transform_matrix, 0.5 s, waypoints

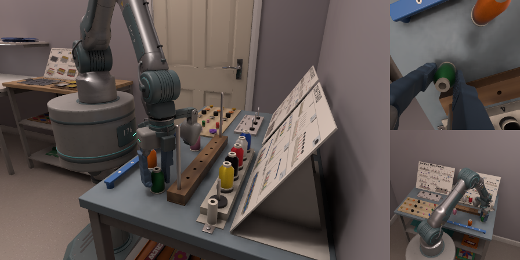R 470 -320 34, -1 0 -100, 65 76 0, 38. Base. Camera 716 -834 395, -27 89 -37, 95 30 1
matrix: -0.760 0.650 -0.006 0.470 0.650 0.760 0.001 -0.320 0.006 -0.003 -1.000 0.034; gripper: 0.038
base: 0.000 0.000 0.000

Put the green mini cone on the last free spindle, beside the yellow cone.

matrix: -0.759 0.651 -0.006 0.471 0.651 0.759 0.002 -0.320 0.006 -0.003 -1.000 0.053; gripper: 0.025
